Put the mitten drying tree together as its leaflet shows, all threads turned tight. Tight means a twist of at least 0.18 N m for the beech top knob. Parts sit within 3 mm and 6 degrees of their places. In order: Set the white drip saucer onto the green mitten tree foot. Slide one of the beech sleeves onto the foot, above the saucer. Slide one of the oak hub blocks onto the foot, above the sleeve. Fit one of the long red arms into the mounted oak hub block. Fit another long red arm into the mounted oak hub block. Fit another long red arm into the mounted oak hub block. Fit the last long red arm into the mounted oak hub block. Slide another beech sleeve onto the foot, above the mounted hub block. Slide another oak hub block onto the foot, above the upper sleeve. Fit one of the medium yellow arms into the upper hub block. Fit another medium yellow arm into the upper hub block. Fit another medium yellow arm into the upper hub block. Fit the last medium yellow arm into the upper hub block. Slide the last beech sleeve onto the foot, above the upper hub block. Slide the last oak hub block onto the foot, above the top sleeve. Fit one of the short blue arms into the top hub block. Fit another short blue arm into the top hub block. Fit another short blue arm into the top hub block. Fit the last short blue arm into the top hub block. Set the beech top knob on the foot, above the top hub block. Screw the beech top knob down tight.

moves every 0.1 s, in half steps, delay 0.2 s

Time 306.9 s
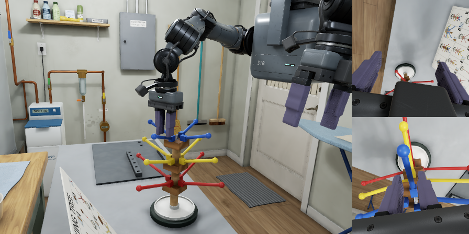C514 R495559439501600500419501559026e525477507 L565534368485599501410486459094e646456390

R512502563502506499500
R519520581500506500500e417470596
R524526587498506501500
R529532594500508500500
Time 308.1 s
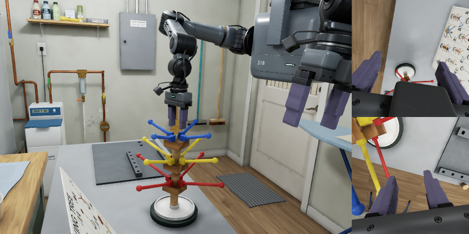C514 R507574492500600500429500570044e495476558 L565534368485599501410486459094e646456390

R507544593500508500500
R504546592502506499500
R503548592500506500500
R500550591500508500500
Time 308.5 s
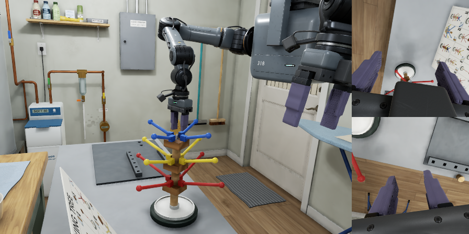C514 R508584512500600500433500574044e494481576 L565534368485599501410486459094e646456390

R496550591500508500500
R495552589500506500500e518540588
R493554590500506500500e524540587 Le499502498
R490554589500506500500e532536584
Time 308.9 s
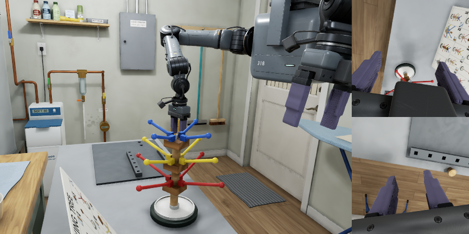C514 R508596533500600500437500578044e496488595 L565534368485599501410486459094e646456390

R490552589500506500500e538534584
R492554588500506500500e541530580
R492554588500506500500e543526571
R491558580500506500500e540526559
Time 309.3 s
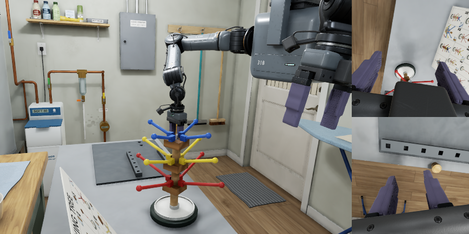C514 R506608552500600500441500580044e504496613 L565535368485599501410486459094e646456390

R493562564500506500500
R495558544
R498548520
R501532506
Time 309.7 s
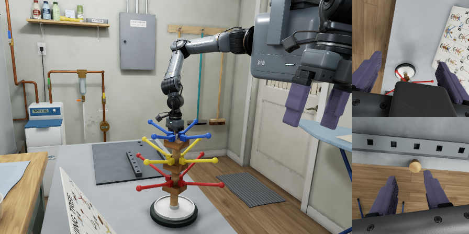C514 R504621567501600500444500583044e510501621 L565534368485599501410486459094e646456390

R500514500
hold
hold
hold
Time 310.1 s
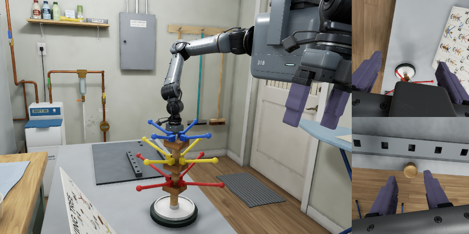C514 R504625567500600500444500583044e509502620 L565534368485599501410486459094e646456390

R500512500
R500526500500502500500
R500536500
R500538500
R500532500
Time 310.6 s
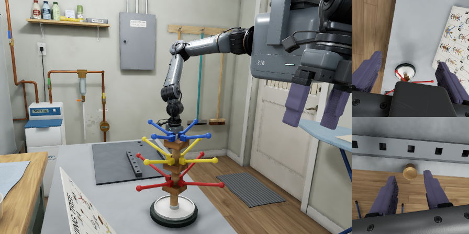C514 R504629567501600500444500583044e508505618 L565534368485599501410486459094e646456390

R499524498e500516496
R500514500e505516502
Re504506505
hold
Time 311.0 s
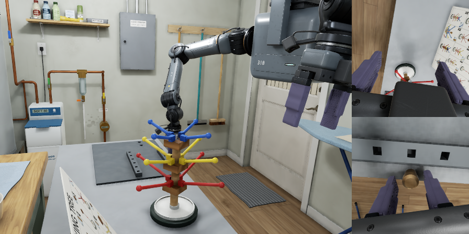C514 R504635567501600500444500583044e508509616 L565534368485599501410486459094e646456390

R498498501501500502460
R500500500501500502460
R500500500500500500460
hold
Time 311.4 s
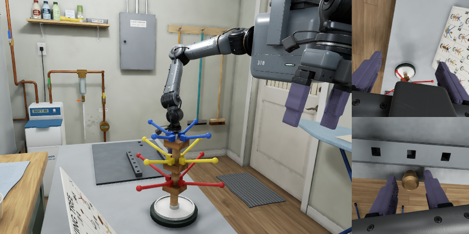C514 R504635567500600500444500583044e508509616 L565534368485599501410486459094e646456390

hold
R500500500500500500470
hold
hold
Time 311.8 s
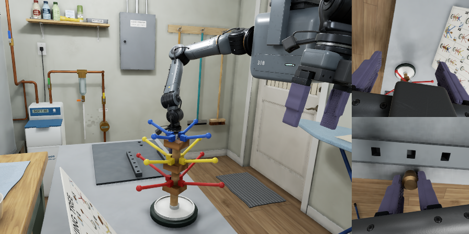C514 R504635567500600500444500583025e508509616 L565534368485599501410486459094e646456390

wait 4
R500482500
R499460498
R499440492500496500500
R500430480500488500500
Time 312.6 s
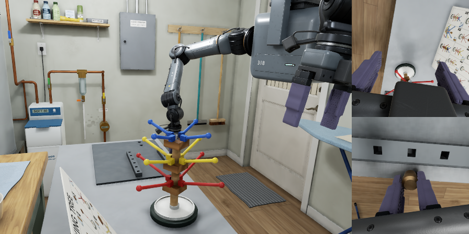C514 R504629567500600500444500583025e509507619 L565534368485599501410486459094e646456390

R500428459500472500500
R501432436500458500500e476478469
R500440419502450499500
R499448418502446499500
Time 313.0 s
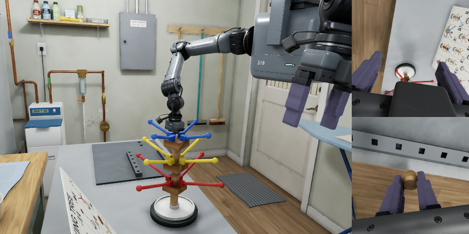C514 R504616559499600499429500570025e508501618 L565534368485599501410486459094e646456390

R501450417499446498500
R502450414500446500500
R502452412500444500500
R500452413500444500500
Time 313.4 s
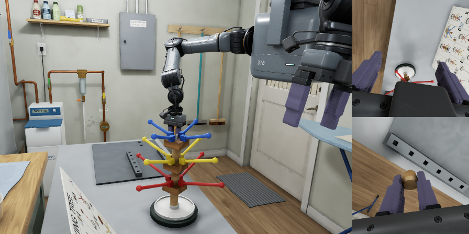C514 R505603538500600500405500531025e500498604 L565534368485599501410487459094e646456390

R499450418500446500500
R501450417500446500500e480468422
R501452415502446499500
R501450415502446499500
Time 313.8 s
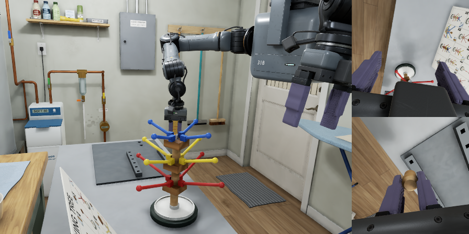C514 R505593521500600500400500494025e495493587 L565534368485599501410487459094e646456390

R502450414499446498500
R501452417500446500500e499456422
R501450415500446500500e506442417
R501450415500446500500e512446421
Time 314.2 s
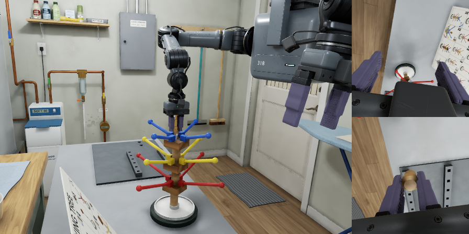C514 R505581500500600500414500449025e493485569 L565534368485599501410487459094e646456390

R501452417500446500500
R501452417500446500500e522454425
R501450415498446501500e530442424
R501450415498446501500
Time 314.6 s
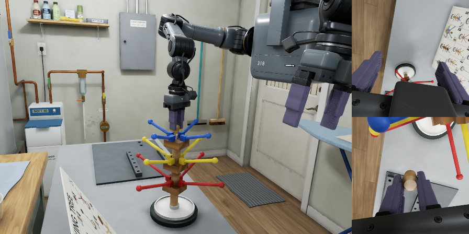C514 R505571484500600501438501422025e497475551 L565534368485599501410486459094e646456390

R501450415500446500500
R501452415500446500500
R499454422500450500500
R499460433500456500500
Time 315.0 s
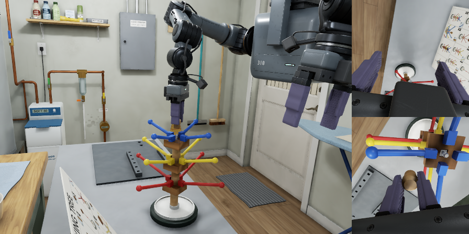C514 R505560465500600500475500403025e506465535 L565534368485599501410487459094e646456390

R501468447498466501500
R501478462498476501500
R498488481500486500500
R499496494
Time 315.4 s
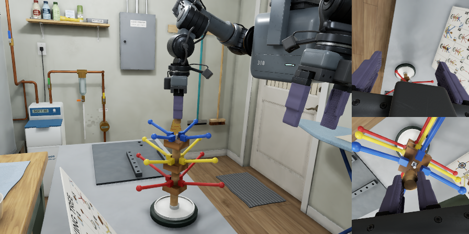C514 R505553453500600500502500400025e513462524 L565534368485599501410487459094e646456390

hold
hold
hold
R500522500
R500542500
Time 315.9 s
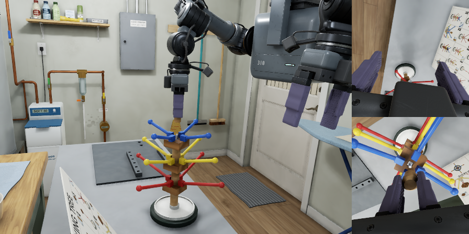C514 R505553452500600500504500400025e514461523 L565534368485599501410486459094e646456390

R501546502
R500538500
R500530500
R500520500
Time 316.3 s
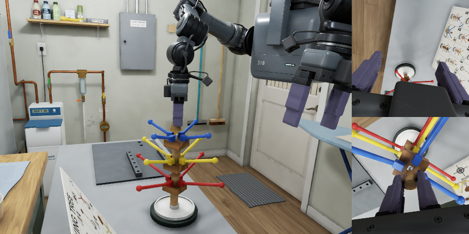C514 R505562452500600500504500400025e513467522 L565534368485599501410486459094e646456390

R500510500
hold
hold
hold
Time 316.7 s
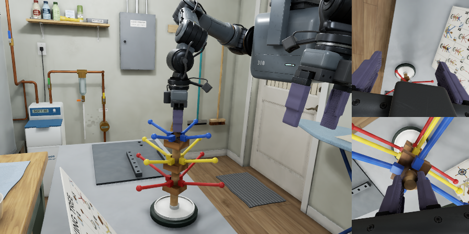C514 R505565452500600500504500400025e513468522 L565534368485599501410486459094e646456390

R500504500
R500508500
R500510500
R500508500500508500500
R502506499500546500500
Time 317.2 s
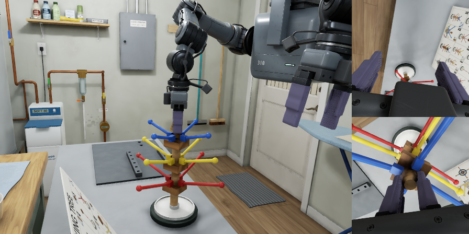C514 R505566452500600500504500400025e512469522 L565534368485599501410486459094e646456390

R502506499500588500500
R502506499500606500500
R500506500500610500500e493520503
R500504500499610498500e496508502
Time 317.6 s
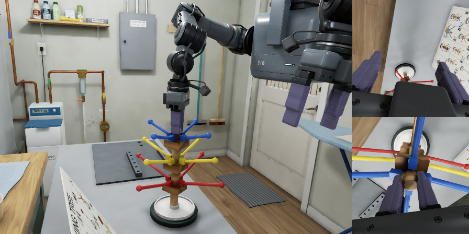C514 R505566452500600500451500413025e511473522 L565534368485599501410486459094e646456390

R500504500500610500500e500502500
R500504500500610500500e500502500
R500504500500612500500e498506501
R500504500500612500500e498506501
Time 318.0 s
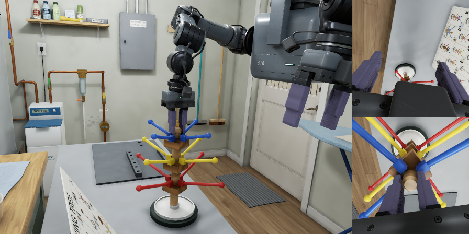C514 R505566452500600500403500477025e511474522 L565535368485599501410486459094e646456390

R500504500500610500500e502496499
R500504500500610500500
R500504500500610500500e498506501
R500504500500610500500e500500500
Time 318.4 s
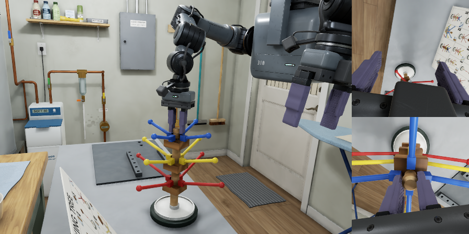C514 R505566452500600500418500557025e510474523 L565534368485599501410486459094e646456390

R500504500500610500500e500500500
R500504500500612500500e500500500
R500504500500612500500e500500500
R502504499500610500500e500502500
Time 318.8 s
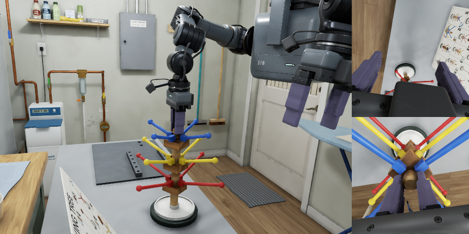C514 R505566452500600500497500600025e510474523 L565534368485599501410486459094e646456390

R502504499500610500500e500502500
R502504499500610500500e500500500
R502502499500610500500e500500500
R502502499500610500500e500500500
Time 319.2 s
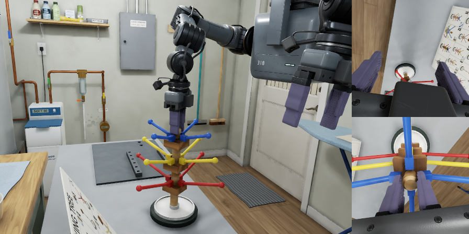C514 R505566452500600500564500577025e511474522 L565534368485599501410486459094e646456390

R502502499500610500500e500502500
R502502499500610500500e500502500
R502502499500610500500e502496499
R502502499500610500500e500502500
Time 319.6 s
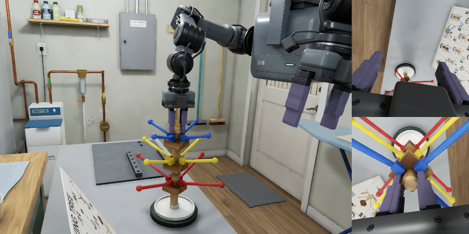C514 R505566452500600500600500493025e511474522 L565534368485599501410486459094e646456390

R502502499500608500500e500502500
R502502499500610500500
R502500499500602500500e494518502
R502500499500562500500
